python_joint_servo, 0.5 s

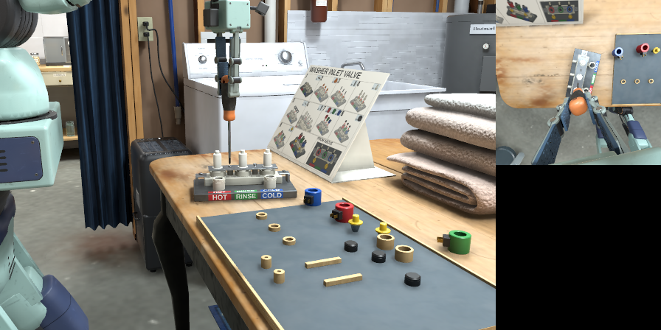R joints 12 69 90 94 111 -88 -114, 445 308 1006, 0 1 -100, 28 -96 0, 32. Torso joints 375. Camera 160 -765 1112, 28 93 -25, 96 -29 0
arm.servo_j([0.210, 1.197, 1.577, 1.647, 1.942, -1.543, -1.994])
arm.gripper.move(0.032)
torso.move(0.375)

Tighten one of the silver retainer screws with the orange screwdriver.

arm.servo_j([0.210, 1.203, 1.569, 1.652, 1.936, -1.534, -1.992])
arm.gripper.move(0.000)
